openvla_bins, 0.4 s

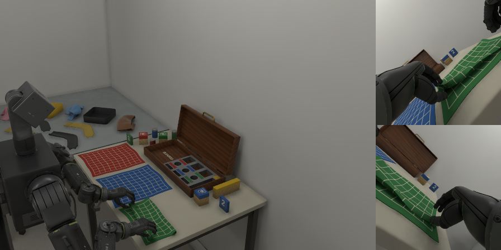R -158 438 1452, 48 63 62, 71 -69 15, 18, tips 13 23 105, 18 54 105, 3 54 105, -10 54 102, -23 56 92. L -264 360 1615, 53 68 51, -79 62 1, 22, tips 12 -21 105, 17 -55 105, 4 -56 105, -10 -55 102, -23 -56 92. Base. Camera 1048, 2 -91 -42

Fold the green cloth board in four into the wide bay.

128 128 128 128 128 128 94 128 126 128 128 130 128 128 130 128 128 130 128 128 130 128 127 127 127 128 128 128 99 128 129 128 128 125 128 128 126 128 128 126 128 128 125 128 128 128 128
